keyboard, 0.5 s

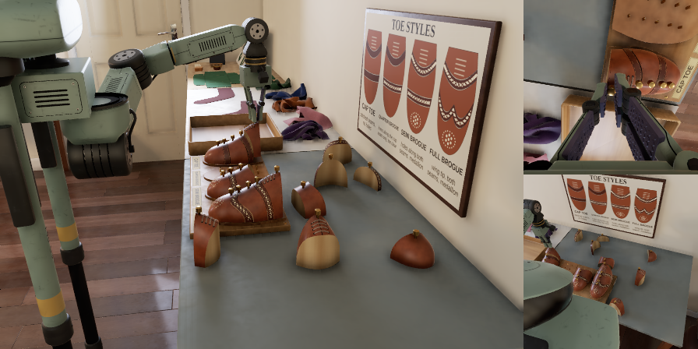R -22 354 1305, 0 100 0, -95 0 -32, 9. Base. Camera 1312, -1 39 92, 100 1 0

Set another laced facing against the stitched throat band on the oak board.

> f13 x9
